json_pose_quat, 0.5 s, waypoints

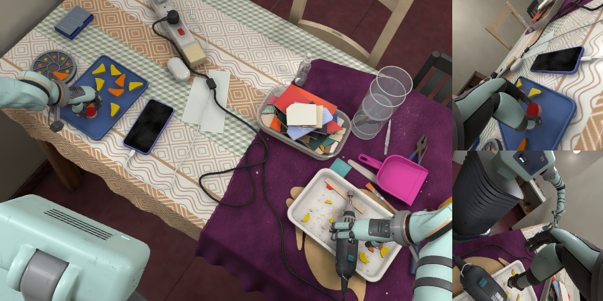R 549 -275 171, 1 12 -99, -45 89 11, 61, tips 12 3 105, 18 76 105, 3 76 105. L 454 412 43, 4 -1 -100, -98 21 -4, 14, tips 12 -19 104, 13 -56 105, 5 -36 57. Base. Camera 126 -202 1155, 38 23 -90, 63 -77 7
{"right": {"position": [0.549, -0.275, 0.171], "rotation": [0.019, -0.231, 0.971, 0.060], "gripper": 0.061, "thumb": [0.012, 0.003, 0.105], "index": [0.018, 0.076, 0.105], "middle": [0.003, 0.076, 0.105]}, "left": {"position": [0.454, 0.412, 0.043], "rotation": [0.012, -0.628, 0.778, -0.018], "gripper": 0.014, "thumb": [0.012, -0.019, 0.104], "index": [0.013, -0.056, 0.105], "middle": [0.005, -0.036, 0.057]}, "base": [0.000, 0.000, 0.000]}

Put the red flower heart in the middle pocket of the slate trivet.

{"right": {"position": [0.550, -0.275, 0.171], "thumb": [0.012, 0.002, 0.105], "index": [0.018, 0.077, 0.105], "middle": [0.004, 0.076, 0.105]}, "left": {"position": [0.481, 0.534, 0.044], "rotation": [0.007, -0.621, 0.783, -0.014], "gripper": 0.000, "thumb": [0.013, -0.025, 0.103], "index": [0.013, -0.051, 0.104], "middle": [0.005, -0.036, 0.058]}}
